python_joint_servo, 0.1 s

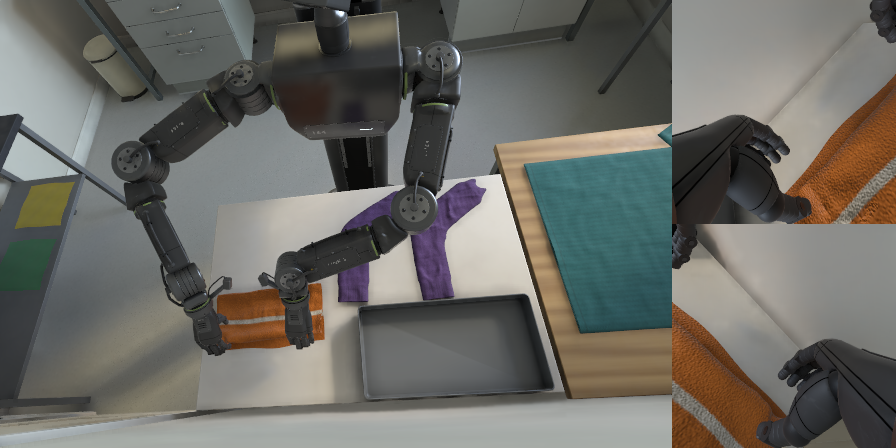R joints 77 62 -98 90 65 -37 30, 581 -327 67, -2 0 -100, 98 19 -2, 48, tips 13 9 104, 18 69 106, 3 70 105, -10 70 102, -23 72 92. L joints 72 -6 -93 66 38 -73 80, 565 -132 66, -2 1 -100, -100 2 2, 48, tips 12 -9 105, 18 -70 105, 3 -69 105, -11 -70 102, -23 -72 92. Torso joints 729. Base. Camera 694 83 959, -42 -13 -90, -3 99 -13
right.servo_j([1.348, 1.075, -1.715, 1.567, 1.142, -0.651, 0.523])
right.gripper.move(0.048)
right.move_thumb(0.013, 0.009, 0.104)
right.move_index(0.018, 0.069, 0.106)
right.move_middle(0.003, 0.070, 0.105)
right.move_ring(-0.010, 0.070, 0.102)
right.move_little(-0.023, 0.072, 0.092)
left.servo_j([1.261, -0.102, -1.622, 1.146, 0.668, -1.271, 1.392])
left.gripper.move(0.048)
left.move_thumb(0.012, -0.009, 0.105)
left.move_index(0.018, -0.070, 0.105)
left.move_middle(0.003, -0.069, 0.105)
left.move_ring(-0.011, -0.070, 0.102)
left.move_little(-0.023, -0.072, 0.092)
torso.move(0.729)
base.move(0.000, 0.000, 0.000)

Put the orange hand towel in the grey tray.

right.servo_j([1.327, 1.061, -1.719, 1.540, 1.136, -0.626, 0.522])
left.servo_j([1.244, -0.109, -1.630, 1.124, 0.655, -1.258, 1.400])
